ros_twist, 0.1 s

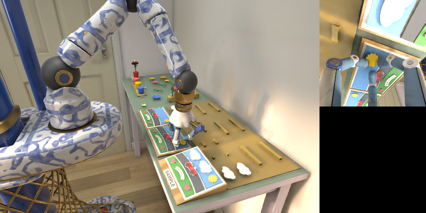R 431 -83 14, -4 10 -99, -99 16 5, 23, tips 0 -20 132, 17 10 132, -16 9 132. Base. Camera 191 -660 470, 25 86 -44, 96 -29 -3

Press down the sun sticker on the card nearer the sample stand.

twist: {linear: {x: 0.000, y: 0.000, z: -0.020}, angular: {x: 0.00, y: 0.00, z: 0.00}}
gripper: {position: 0.022}
thumb: {thumb_x: 0.000, thumb_y: 0.000, thumb_z: 0.000}
index: {index_x: 0.000, index_y: 0.000, index_z: 0.000}
middle: {middle_x: 0.000, middle_y: 0.000, middle_z: 0.000}
cmd_vel: {linear: {x: 0.000, y: 0.000}, angular: {z: 0.00}}
